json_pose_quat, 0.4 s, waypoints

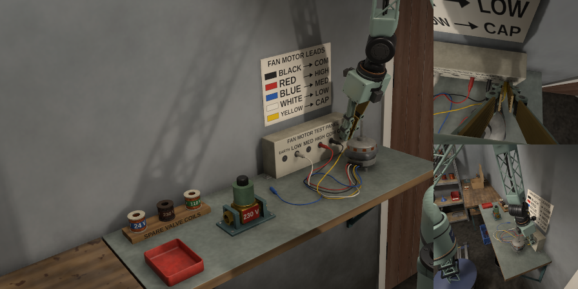R 704 -345 83, 39 0 -92, -1 -100 0, 11. Base. Camera -371 823 697, 80 -48 -37, -54 -83 -10
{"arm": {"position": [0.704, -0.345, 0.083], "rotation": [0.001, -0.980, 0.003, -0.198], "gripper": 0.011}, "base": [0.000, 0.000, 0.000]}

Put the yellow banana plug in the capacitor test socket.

{"arm": {"position": [0.703, -0.344, 0.084], "rotation": [0.002, -0.980, 0.004, -0.197], "gripper": 0.022}}
